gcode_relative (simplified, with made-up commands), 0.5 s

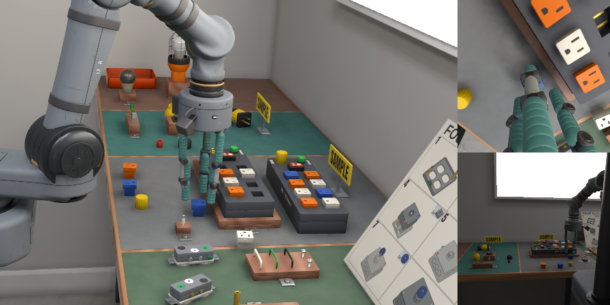R 467 75 869, 0 0 -100, 99 16 0, 42. Base. Camera 229 -1182 1425, 21 91 -34, 98 -20 7

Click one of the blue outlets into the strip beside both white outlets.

G91 G1 X1.0 Y0.5 Z-11.1
